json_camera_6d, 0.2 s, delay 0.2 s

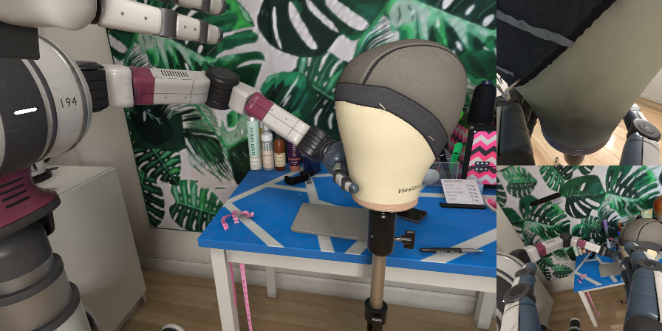R -101 -148 263, 26 -28 92, 95 21 -21, 126, tips 0 -75 145, 23 74 147, 0 74 147, -23 74 147. L 247 25 563, 34 34 -88, -94 19 -29, 118, tips 0 67 146, 23 -76 145, 0 -69 147, -23 -64 147. Camera 475, -9 -94 -34
{"right": {"position": [-0.101, -0.148, 0.263], "rotation": [0.140, -0.936, -0.324, 0.955, 0.215, -0.207], "gripper": 0.126, "thumb": [0.000, -0.075, 0.145], "index": [0.023, 0.074, 0.147], "middle": [0.000, 0.074, 0.147], "ring": [-0.023, 0.074, 0.147]}, "left": {"position": [0.247, 0.025, 0.563], "rotation": [-0.071, -0.921, -0.383, -0.939, 0.192, -0.286], "gripper": 0.118, "thumb": [0.000, 0.067, 0.146], "index": [0.023, -0.076, 0.145], "middle": [0.000, -0.069, 0.147], "ring": [-0.023, -0.064, 0.147]}}

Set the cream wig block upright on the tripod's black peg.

{"right": {"position": [-0.102, -0.149, 0.263], "rotation": [0.140, -0.936, -0.324, 0.954, 0.215, -0.207], "gripper": 0.126, "thumb": [0.000, -0.075, 0.145], "index": [0.023, 0.074, 0.147], "middle": [0.000, 0.074, 0.147], "ring": [-0.023, 0.074, 0.147]}, "left": {"position": [0.247, 0.025, 0.563], "rotation": [-0.072, -0.921, -0.382, -0.939, 0.192, -0.286], "gripper": 0.122, "thumb": [0.000, 0.070, 0.145], "index": [0.023, -0.079, 0.143], "middle": [0.000, -0.071, 0.147], "ring": [-0.023, -0.066, 0.147]}}
